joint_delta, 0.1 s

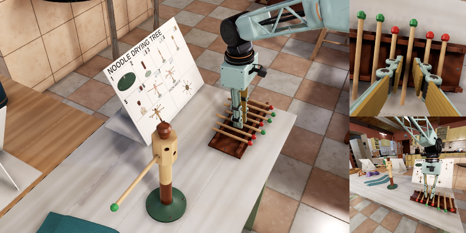R joints 27 67 55 -4 65 -25, 904 -468 48, -15 0 -99, 0 100 1, 23. Torso joints 143. Camera 653 400 856, 38 -63 -67, -86 -51 0

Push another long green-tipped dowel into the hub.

R500501503500493500500
